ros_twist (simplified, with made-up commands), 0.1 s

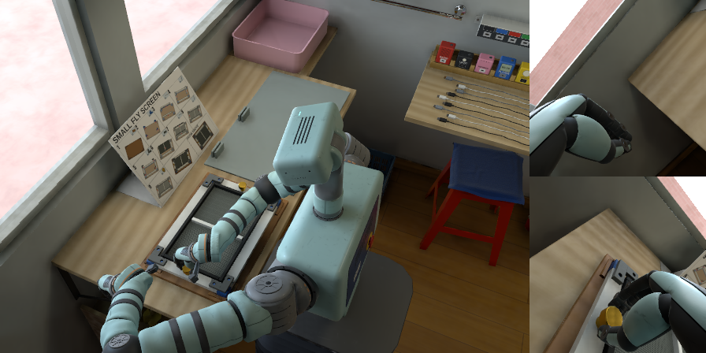R 406 67 59, -1 1 -100, 98 -18 -1, 21, tips 13 22 104, 18 56 105, 4 56 105. L 518 251 126, 9 0 -100, -100 1 -9, 0, tips 12 -35 104, 18 -42 105, 4 -41 105. Base. Camera -140 699 1384, 28 -60 -75, -91 -42 0

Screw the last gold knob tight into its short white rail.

right_twist: {linear: {x: 0.002, y: 0.004, z: 0.001}, angular: {x: 0.01, y: 0.01, z: -0.18}}
right_gripper: {position: 0.007}
right_thumb: {thumb_x: 0.000, thumb_y: 0.000, thumb_z: 0.000}
right_index: {index_x: 0.000, index_y: 0.000, index_z: 0.000}
right_middle: {middle_x: 0.000, middle_y: 0.000, middle_z: 0.000}
left_twist: {linear: {x: 0.000, y: 0.000, z: 0.000}, angular: {x: 0.00, y: 0.00, z: 0.00}}
left_gripper: {position: 0.000}
left_thumb: {thumb_x: 0.000, thumb_y: 0.000, thumb_z: 0.000}
left_index: {index_x: 0.000, index_y: 0.000, index_z: 0.000}
left_middle: {middle_x: 0.000, middle_y: 0.000, middle_z: 0.000}
cmd_vel: {linear: {x: 0.000, y: 0.000}, angular: {z: 0.00}}
